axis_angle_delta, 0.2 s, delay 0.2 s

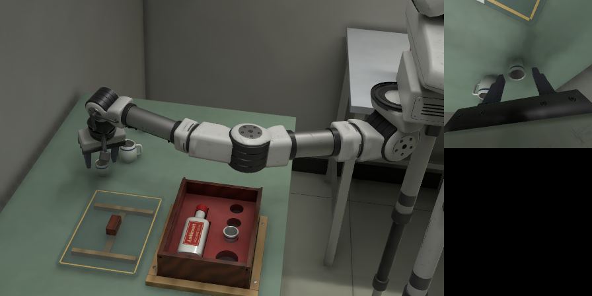R 960 20 50, 18 -27 -94, 82 57 0, 58. Base. Camera 494 1234 993, 10 -81 -57, -99 -15 5

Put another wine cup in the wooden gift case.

position: 0.0 0.0 -1.4; rotation: 0.53 -0.84 -0.11 0.1; gripper: 2.7
base: 0.0 0.0 0.0
